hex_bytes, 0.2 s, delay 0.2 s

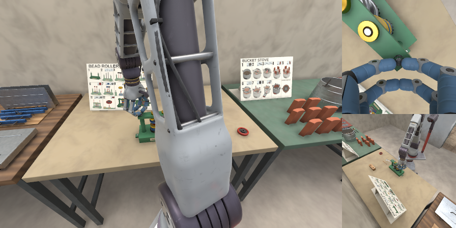R -158 384 522, 0 100 0, -54 0 -84, 7, tips 18 -12 130, 18 12 131, -18 6 129, -18 -6 129. Head -56 37. Camera 530, 0 60 80, 100 0 0

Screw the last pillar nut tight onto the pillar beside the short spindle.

81079E801806800D77FFF7FA80D8018007E67F38007F17F48008187F3800800
